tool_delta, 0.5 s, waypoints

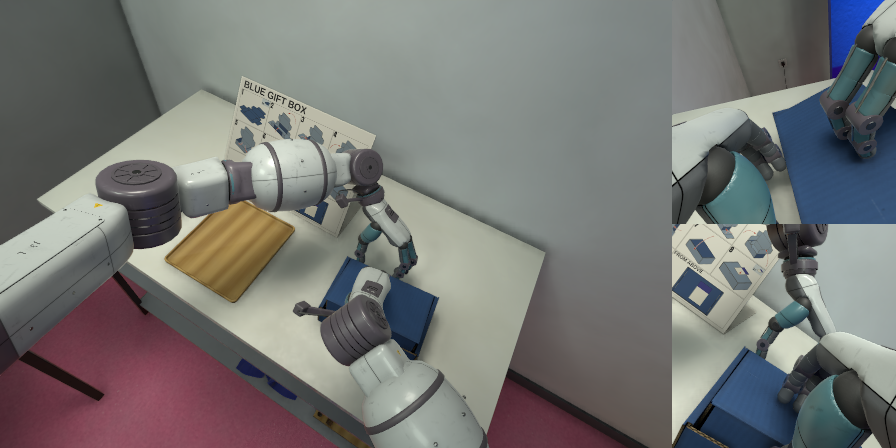R 110 768 355, 5 99 10, 44 -12 89, 51, tips 21 22 153, 30 93 154, 5 93 153. L 159 809 482, -14 94 -30, -93 -2 38, 74, tips 20 -13 153, 28 -107 154, 6 -107 154. Camera 883, 5 80 60, 100 -7 0

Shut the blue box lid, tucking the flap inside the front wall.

R501499522524500500493t501505500i500500500m501501502 L502500502500500500504t502503500i502501500m500501500
